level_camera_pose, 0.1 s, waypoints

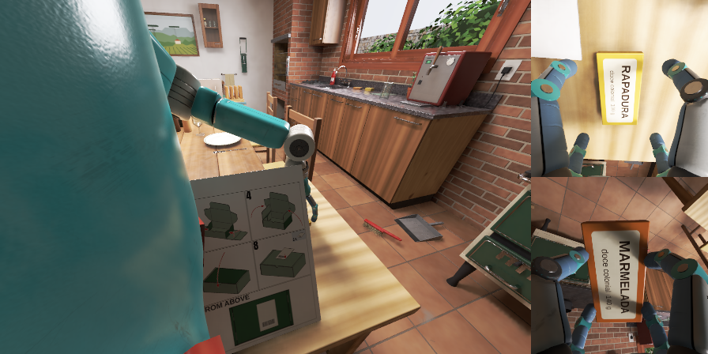R 444 -3 -186, 27 88 39, -7 -39 92, 81, tips 0 -50 123, 42 0 123, 0 44 123, -47 0 123. L 77 365 383, 0 100 0, -91 0 42, 114, tips 0 64 123, 64 0 123, 0 -64 123, -64 0 123. Base. Head 60 33. Camera 1189, 0 54 84, 100 0 0
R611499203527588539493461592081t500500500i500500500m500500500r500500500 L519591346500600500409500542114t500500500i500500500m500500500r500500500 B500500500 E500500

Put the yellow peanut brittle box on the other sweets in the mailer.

R611499203527588539493462592066t499515499i475508493m494470492r533508492 L519601346501600500409501542115i501500500m500499500 E498500
